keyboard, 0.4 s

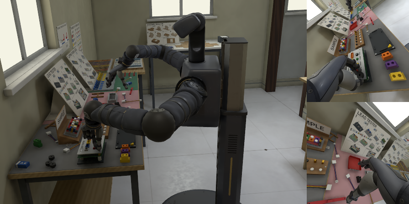R -221 486 1576, 0 100 0, -92 0 40, 96, tips 15 -12 123, 21 106 124, 4 106 125, -13 107 122, -28 104 102. L -249 581 1076, 0 100 0, 36 0 -93, 17, tips 15 -30 124, 23 -64 125, 6 -61 125, -10 -43 56, -22 -42 51. Base. Camera 659, -1 35 94, 100 4 0

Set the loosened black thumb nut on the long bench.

L> a11 r23 s2 e19 x15
